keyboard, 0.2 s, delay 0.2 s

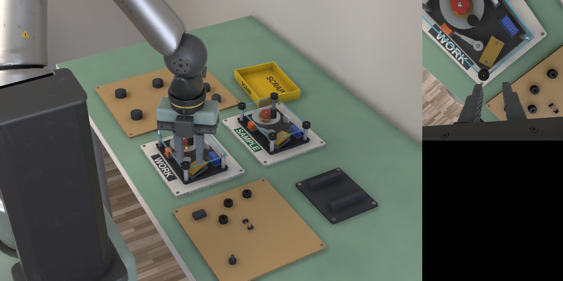R -54 771 975, 0 100 0, 99 0 -16, 27. Base. Camera 1657, -1 60 80, 100 2 0

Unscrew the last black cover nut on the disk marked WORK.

> a1 f8 w1 e23
